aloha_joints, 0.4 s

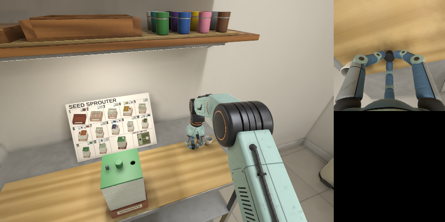R joints 11 43 70 2 58 -57, 587 -117 38, 0 -1 -100, 70 71 -1, 22, tips 0 -19 147, 17 10 147, -16 10 148. Torso joints 235. Base. Head -16 34. Camera 60 186 662, 80 -23 -56, -28 -96 0
[0.189, 0.743, 1.219, 0.029, 1.015, -0.992, 0.15, 0.000, -0.019, 0.147, 0.017, 0.010, 0.147, -0.016, 0.010, 0.148, 0.235, 0.000, 0.000, 0.000, -0.279, 0.595]

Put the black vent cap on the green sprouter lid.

[0.189, 0.744, 1.219, 0.029, 1.015, -0.992, 0.04, 0.000, -0.012, 0.144, 0.009, 0.005, 0.143, -0.007, 0.004, 0.143, 0.235, 0.000, 0.000, 0.000, -0.279, 0.595]
